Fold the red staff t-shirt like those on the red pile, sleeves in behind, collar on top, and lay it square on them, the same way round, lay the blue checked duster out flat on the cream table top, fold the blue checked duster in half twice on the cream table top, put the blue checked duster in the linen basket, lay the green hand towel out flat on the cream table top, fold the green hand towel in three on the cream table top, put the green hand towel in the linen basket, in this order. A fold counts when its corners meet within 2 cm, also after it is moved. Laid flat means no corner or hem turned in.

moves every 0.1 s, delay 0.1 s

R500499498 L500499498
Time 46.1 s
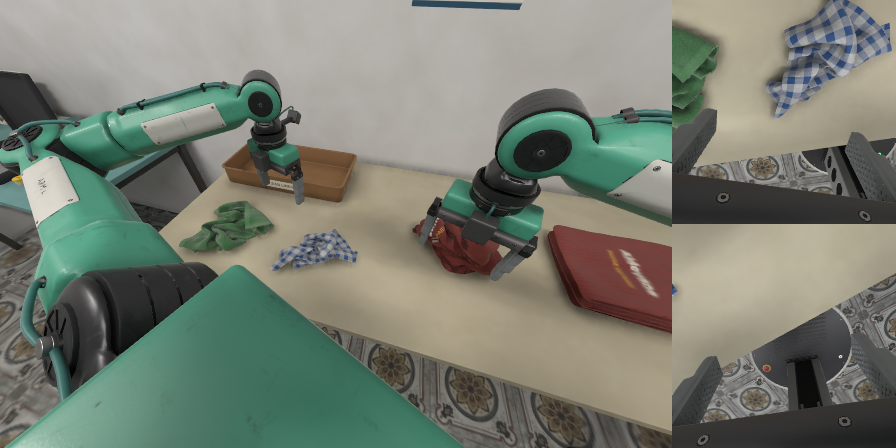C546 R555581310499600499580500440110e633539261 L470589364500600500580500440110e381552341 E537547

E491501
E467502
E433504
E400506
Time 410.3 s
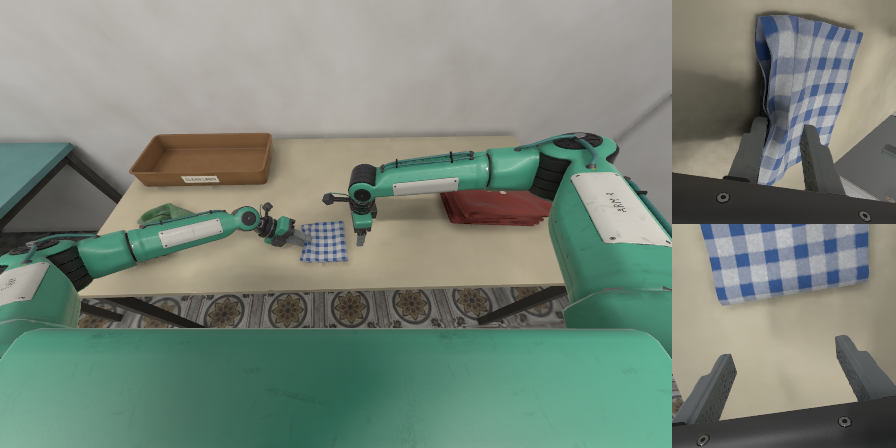C555 R520653351500600500490500600085e606567331 L480666351575566503566425503029e370597295 E500555

L503501499499500516500
L502500499499500516500
L499503499499500517500
L500502499499500516500
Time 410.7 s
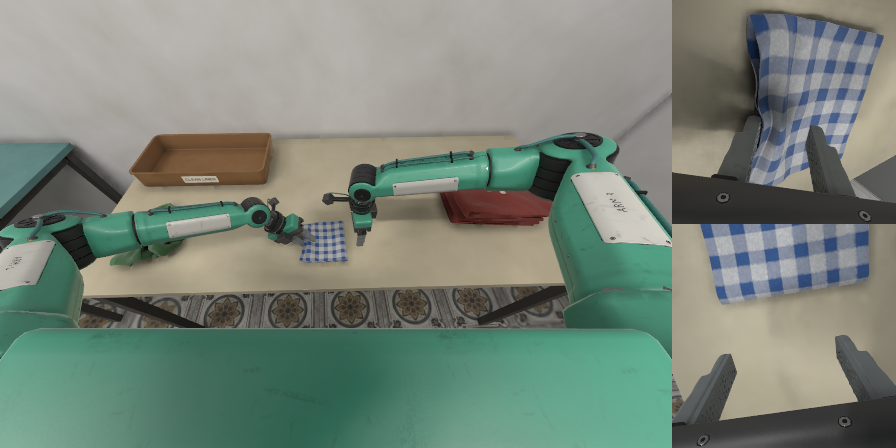C555 R519652351500600500490500600085e605567331 L481666351559581503581441504039e373590304 E500555

L500502499499500516500
L501502499500500516500
L502502499500500516500
L501501499499500516500
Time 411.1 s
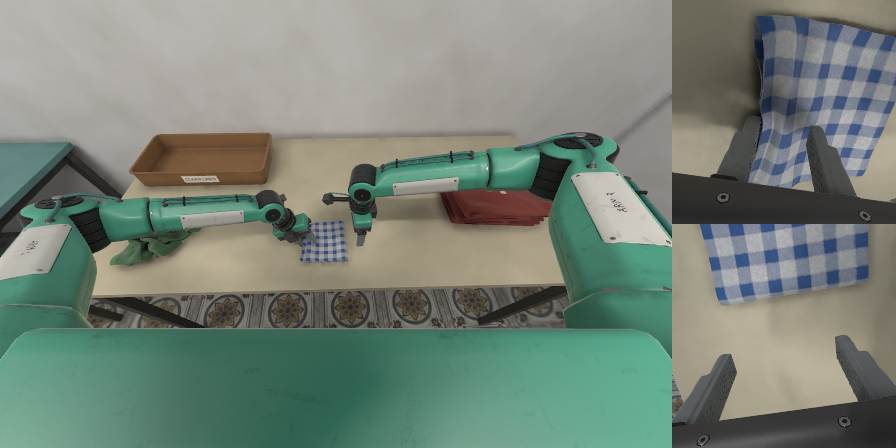C555 R520652351500600500490500600085e606567331 L481668351538593502593462504040e380586312 E500555

L500501500499500515500
L501501500500500513500e523492518
L501501499500500511500
L500500499500500508500
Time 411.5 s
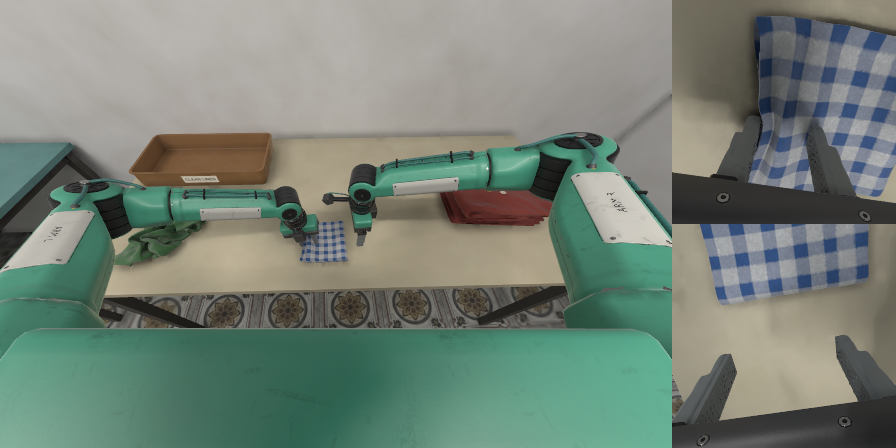C555 R520652351500600500490500600085e606567330 L481669351516599501599484505040e389583320 E500555

L500499499500500505500
hold
hold
hold
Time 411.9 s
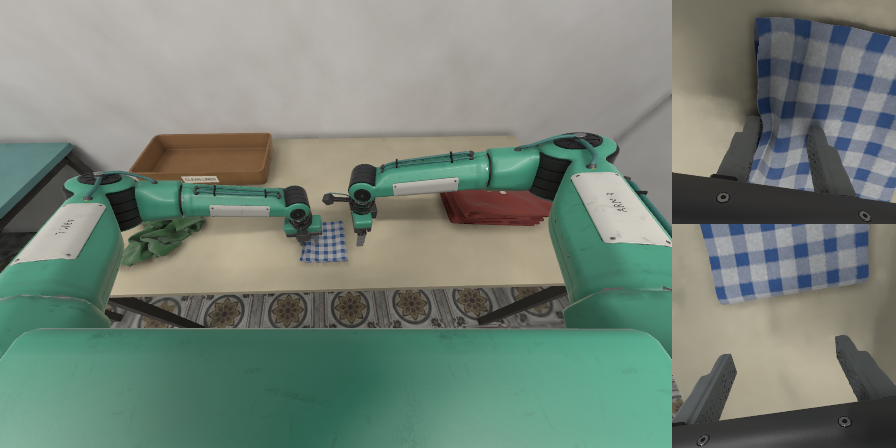C555 R519653351500600500490500600085e606567330 L481669351508600501600492505040e393582323 E500555

L502499499500500499495
L503498498
L502498498500500500495
hold
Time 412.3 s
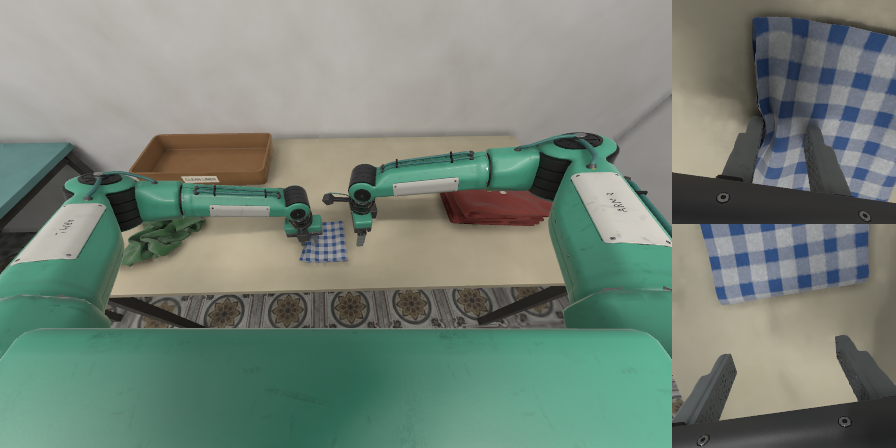C555 R519653351500600500490500600085e606567330 L481669351509600501599491505035e393582323 E500555

L500499500500500500495
hold
L500499499500500500495
hold
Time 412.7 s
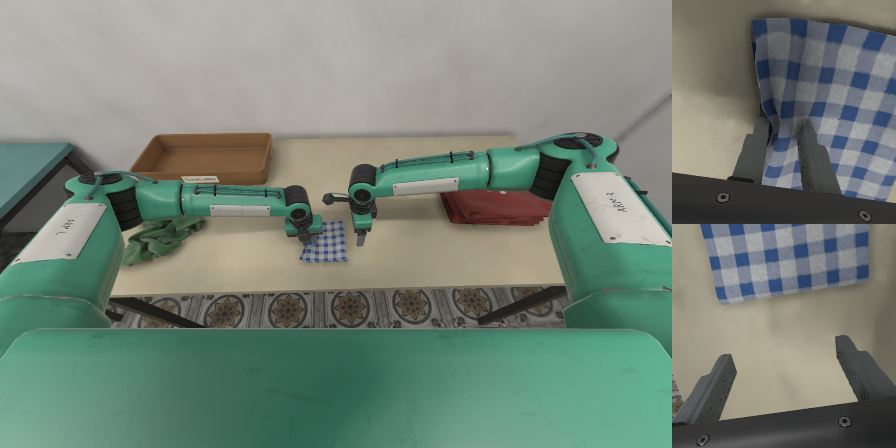C555 R519653351500600500490500600085e606567330 L481669351509600501599491505025e393582323 E500555

L501499499500500500495
hold
L500499499500500500495
hold
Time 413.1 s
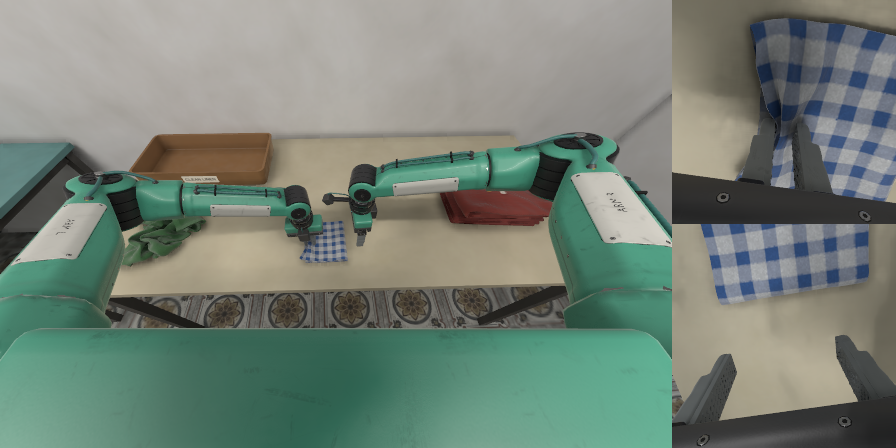C555 R520653351500600500490500600085e606567330 L482669351509600500599491505016e394582323 E500555

L500500499500500500497
hold
L500500499500500500497
R501499499 L500500499500500500496
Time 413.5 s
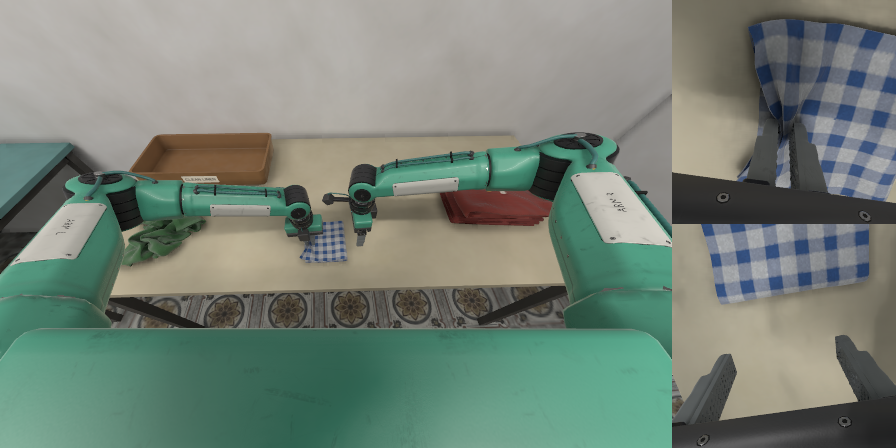C555 R519653351500600500490500600085e606567331 L482669351509600500599491505011e394582323 E500555

R507499499 L500499499
R515498499 L500496499500500499497
R524498499 L501493499500500498497
R531497498 L502490498501500498500
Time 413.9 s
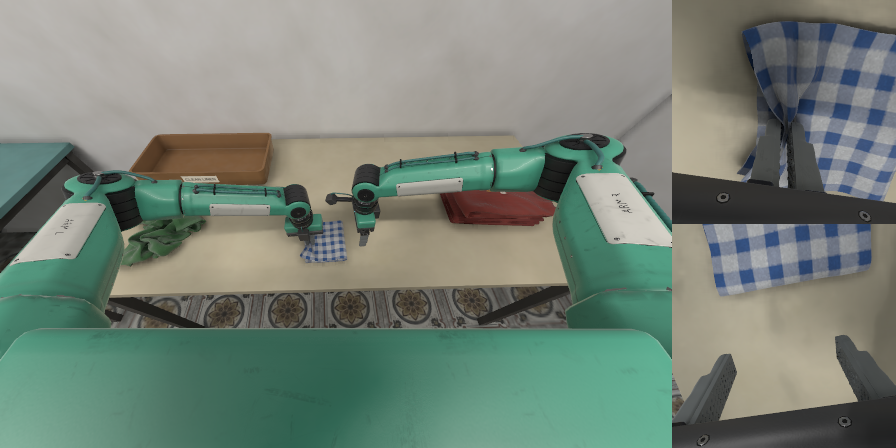C555 R523652351500600500490500600085e609567329 L482668351510600500599490505007e393582323 E500555

R533497498 L502488498501500498500
R534497499e526494485 L502488499500500498497
R534498499e524493485 L505487499500500498500
R533498498 L508486499500500498500
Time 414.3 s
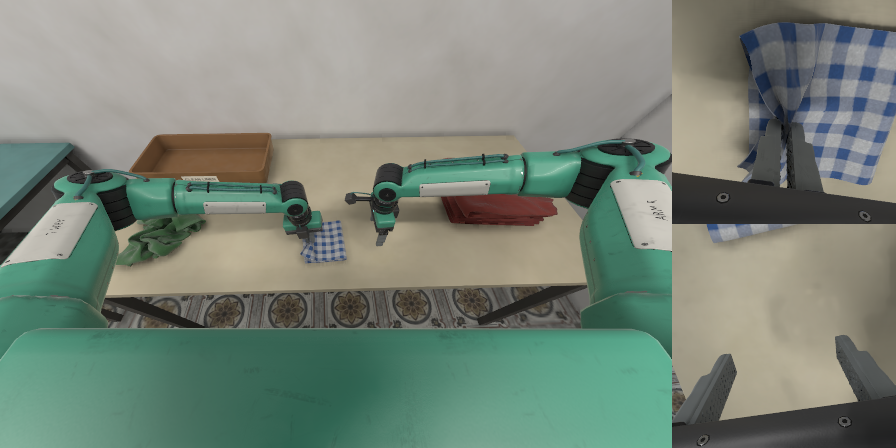C555 R536652351500600500490500600085e620565323 L482664351513599501599487505006e391581322 E500555

R533499498 L510485499500500498500
R533499499 L510485500
R532500499 L510485500500500499500
R529500498 L509486499500500498500
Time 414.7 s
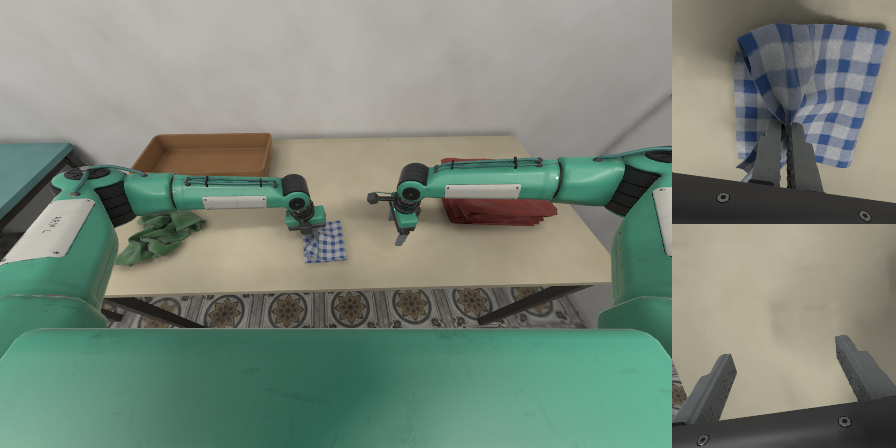C555 R551651351500600500490500600085e631563315 L486658351515599501599485505006e392579323 E500555

R523499498 L507489499
R516499498 L504492499
R509499499 L502495499
hold
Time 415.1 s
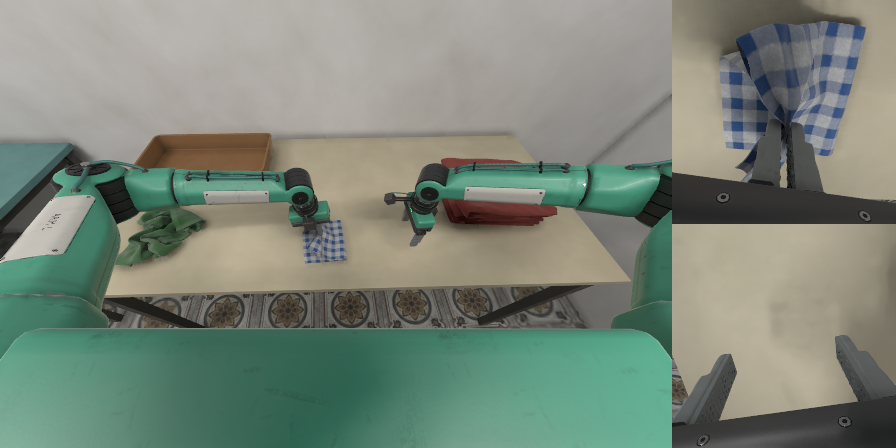C555 R561651351500600500490500600085e638562309 L489653351517599501598483505006e393578324 E500555

hold
hold
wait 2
R498499499 L499499499
hold
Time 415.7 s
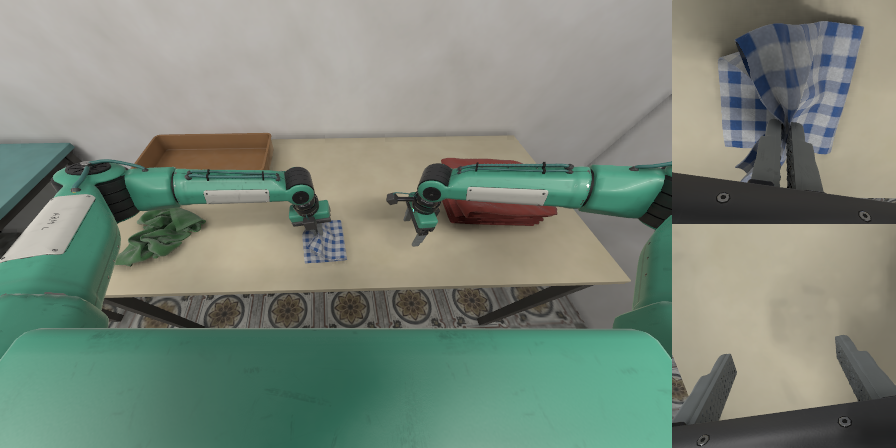C555 R562651351500600500490500600085e638562308 L490653351517599501598483505006e393577325 E500555

hold
hold
L496503499
L493508499
L490513499500500501500
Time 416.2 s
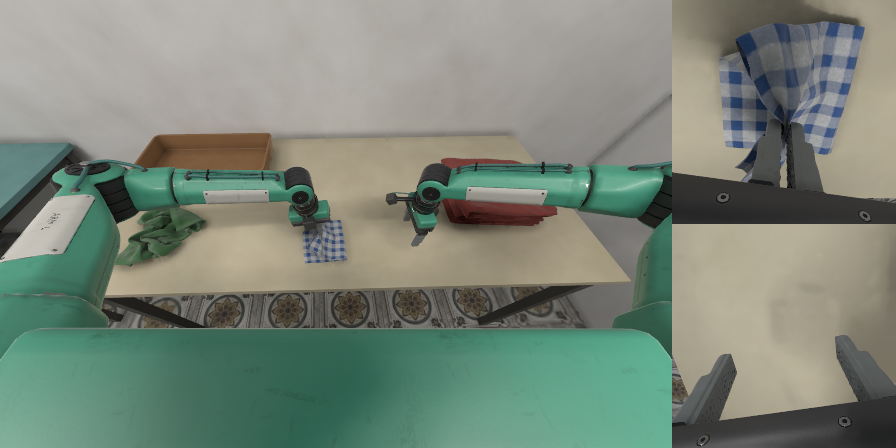C555 R562652351500600500490500600085e638562308 L489653351517599501598483505006e393578324 E500555

L488516499500500502500e497502498
Re499496502 L487517498500500502500
L487517499
L489517499
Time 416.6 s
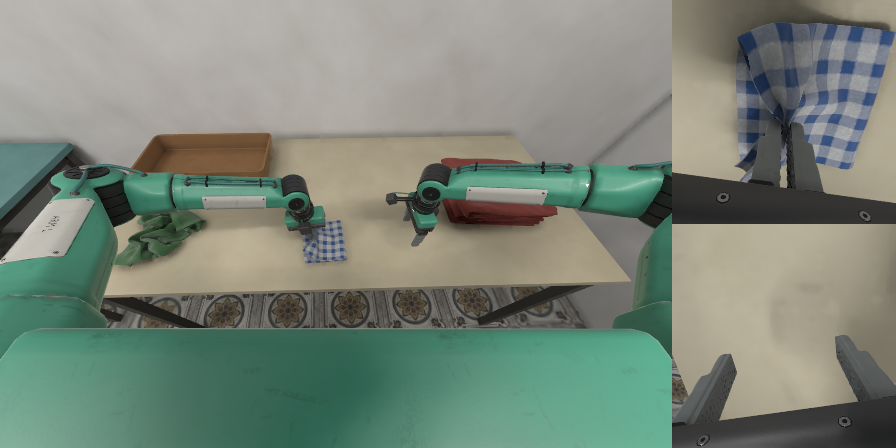C555 R562651351500600500490500600085e638562309 L484660351515599500599485505006e391579323 E500555

L492516499501500498500
L495512499
L496509499500500498500
L498505499
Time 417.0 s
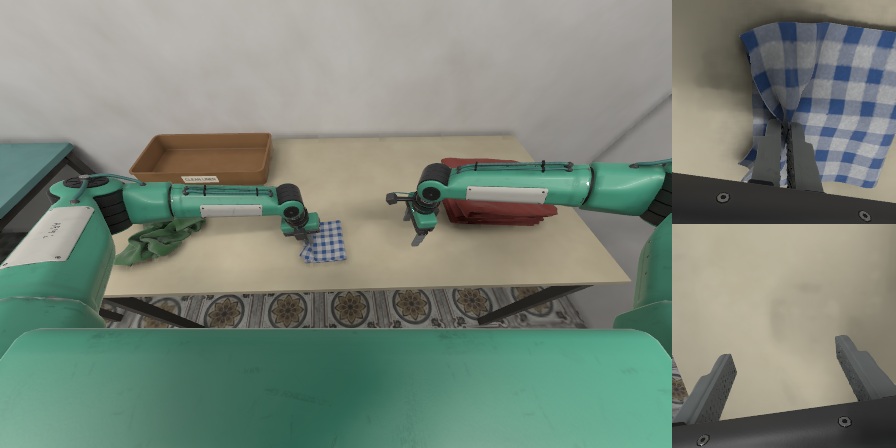C555 R562651351500600500490500600085e638561309 L481667351516599501599484505006e389582320 E500555

hold
hold
L499500499500500497524
L499499499501500493500
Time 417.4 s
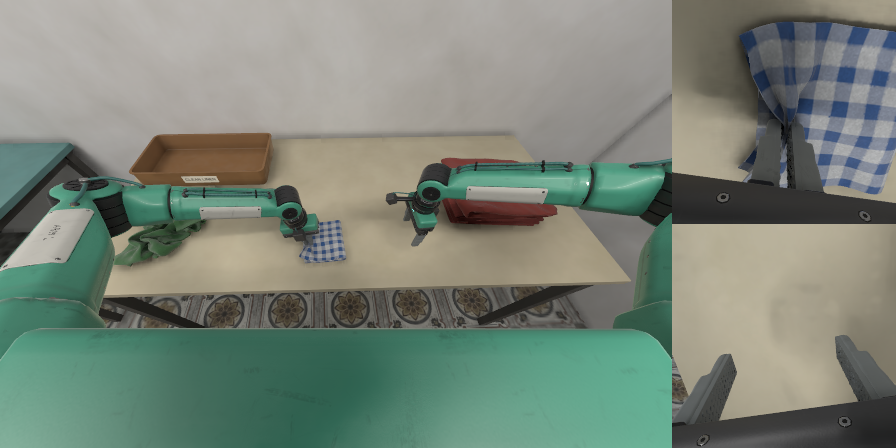C555 R562651351500600500490500600085e638561309 L481668351517598501598483505007e388583320 E500555

L498499499501500490500
L497498499501500488500
L498498499500500486500
L498498499500500486500
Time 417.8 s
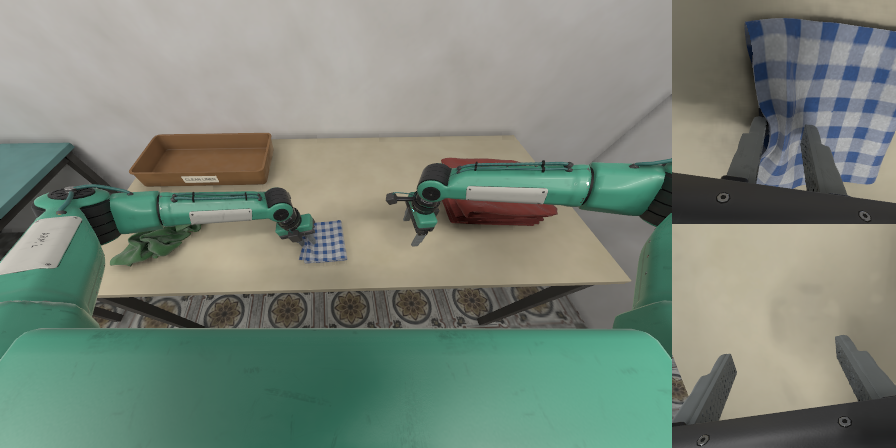C555 R562651351500600500490500600085e638561309 L480668351530595502595470505031e382585315 E500555

L498499499501500489500
L499498500501500492500
R500499499
hold
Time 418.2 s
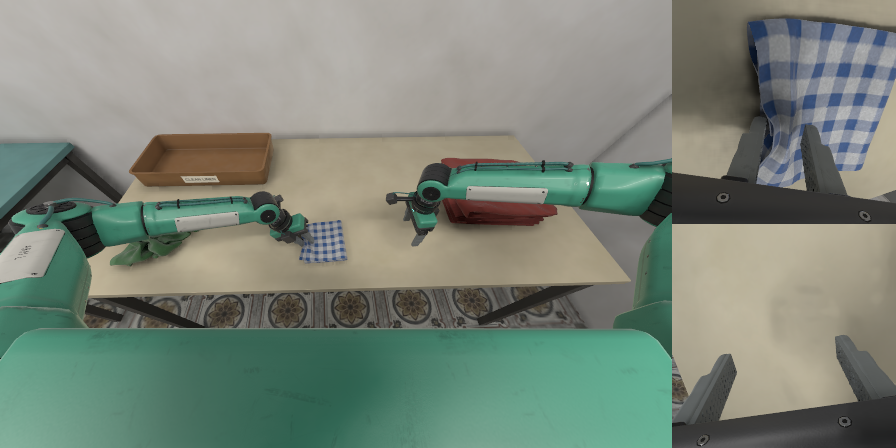C555 R562651351500600500490500600085e638561309 L479667351546589502589454504031e376587309 E500555

hold
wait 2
L500499498
hold
hold
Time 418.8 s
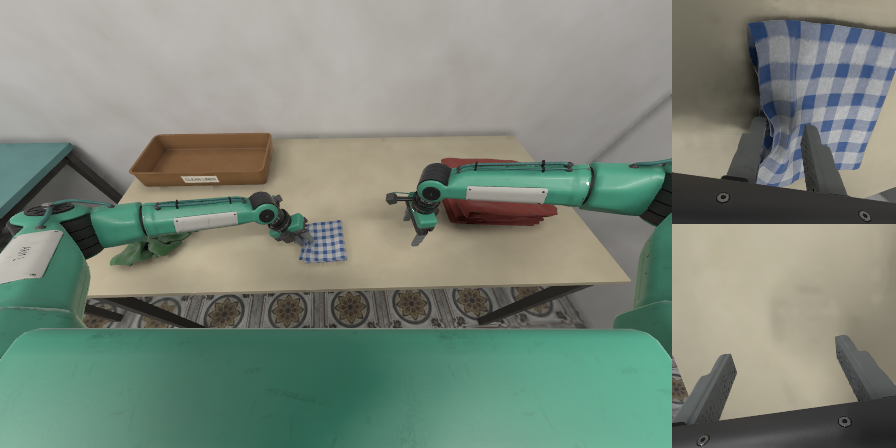C555 R562651351500600500490500600085e638561309 L479667351547588502588453504031e376588308 E500555

hold
L501499499500500496500
L501499499500500493500
L500498499501500489500e493504491
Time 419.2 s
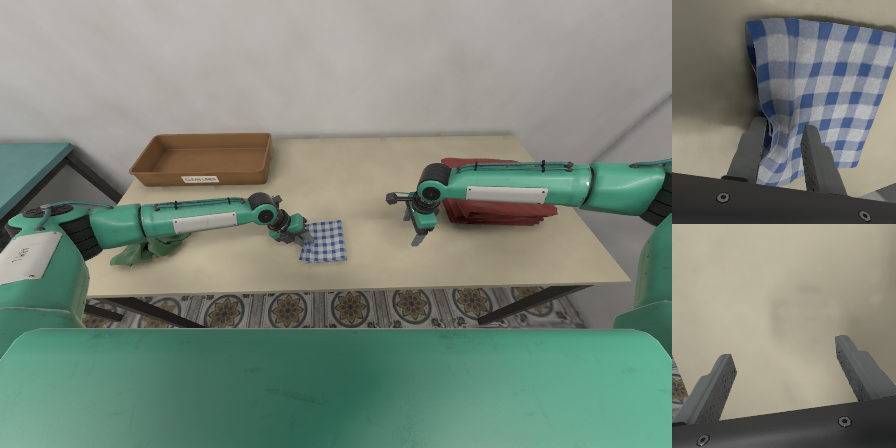C555 R562651351500600500490500600085e638561309 L480667351550587502587450505031e375588308 E500555

L501497499501500487500
L501497498501500486500
L501496499501500485500
L501497499501500486500
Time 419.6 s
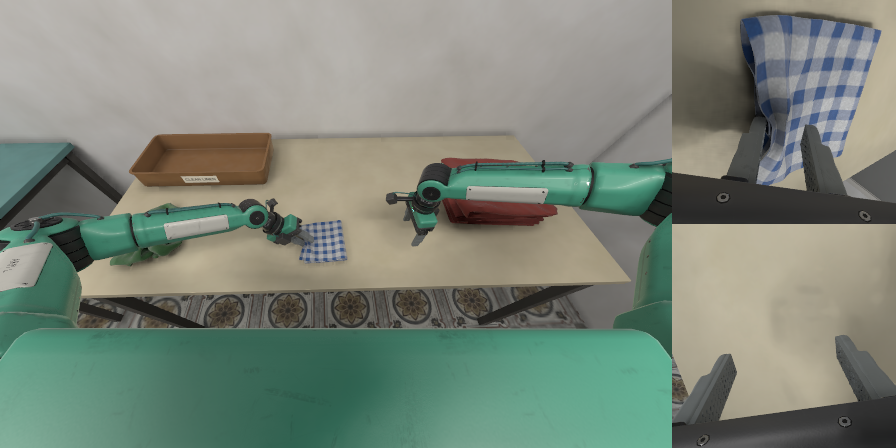C555 R562651351500600500490500600085e638561309 L480666351565576503575435504031e372591302 E500555

L503498499501500488500
L503498499500500490500
L502498499500500492500
hold
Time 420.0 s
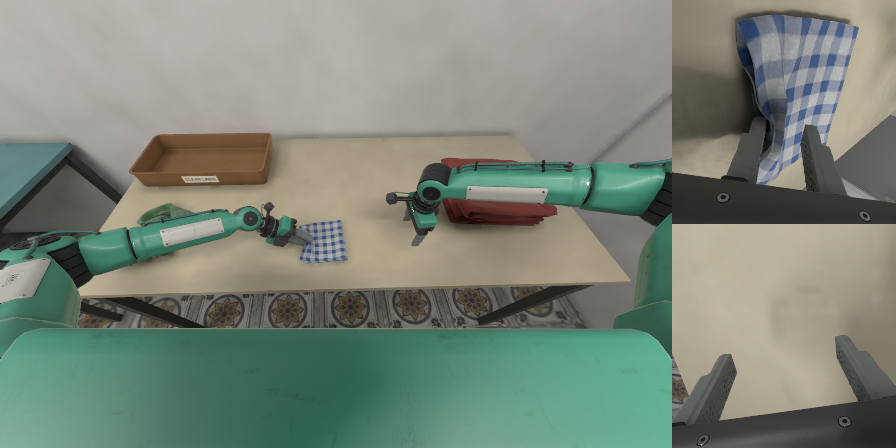C555 R562651351500600500490500600085e638561309 L481665351577563503563423503031e370597296 E500555

hold
hold
hold
L500502501500500500470
L500505502
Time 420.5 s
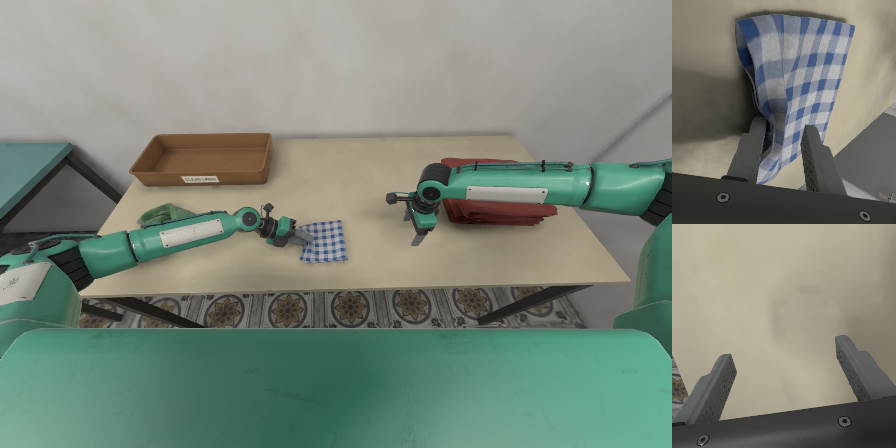C555 R562651351500600500490500600085e638561309 L481666351579562504562421503031e369598295 E500555

L500505501
hold
hold
hold
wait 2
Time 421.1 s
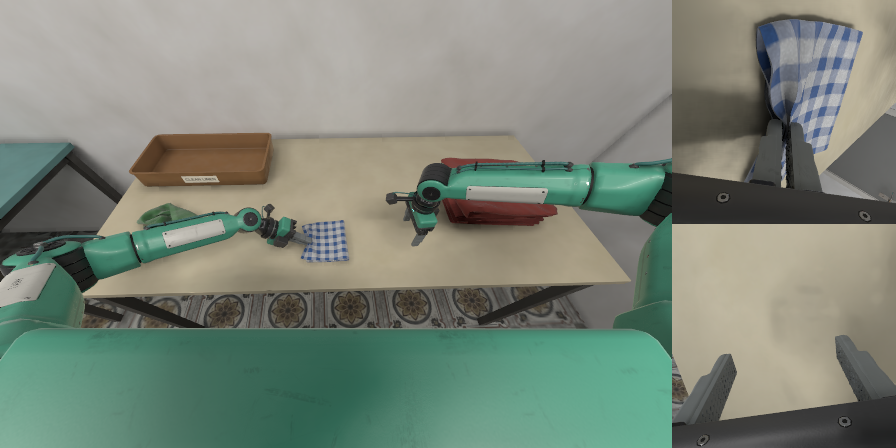C555 R562651351500600500490500600085e638561309 L481667351579562504562421503005e370599295 E500555

hold
L497495499
L495491499
L496488499501500502500
L498486499500500504500
L501483500500500506500
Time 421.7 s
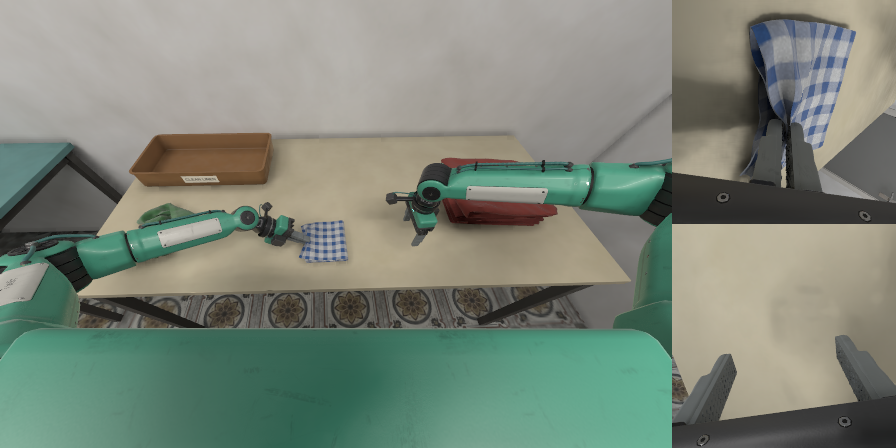C555 R562651351500600500490500600085e638561309 L480664351578562504562422503005e369597294 E500555

L502484500500500507500e501481514
L502487499500500506500
L502491499500500505500
L501495499
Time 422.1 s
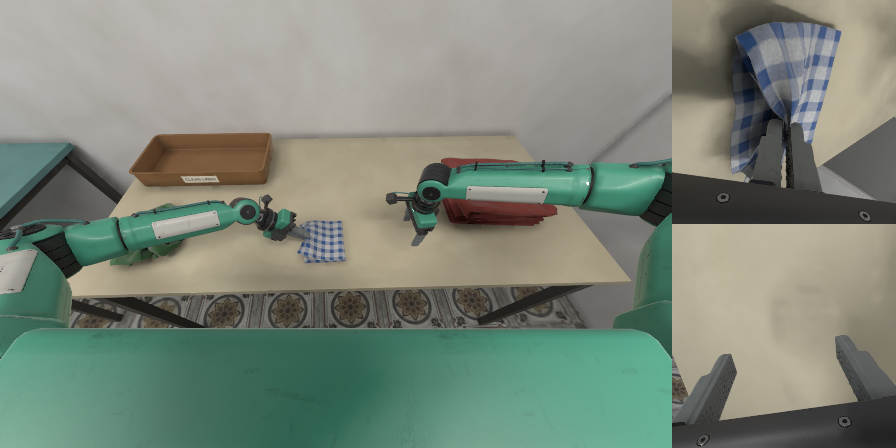C555 R562651351500600500490500600085e638561309 L480658352572569504569428503005e368590299 E500555

hold
hold
L500499499
R499499499501500500491
R492498496503501501500
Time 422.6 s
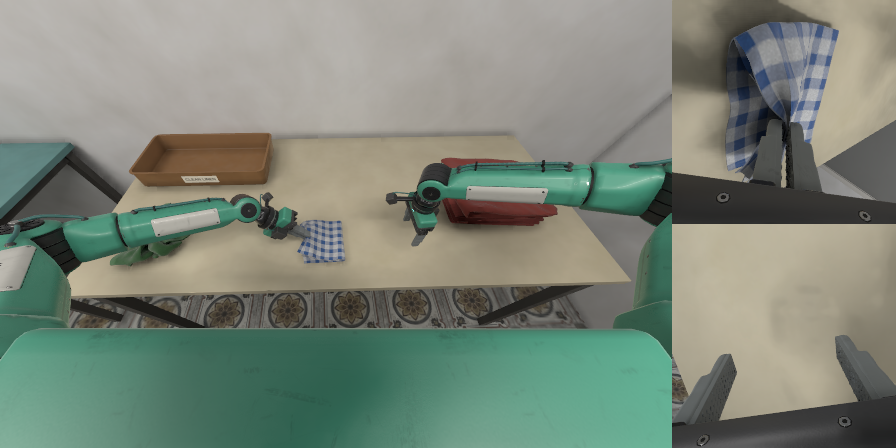C555 R562651351500600500490500600085e638561309 L481657351571571504571429503005e368589300 E500555

R484498493507503502500
R475498490511505503491
R469497488514507504500
R466496488515507504491
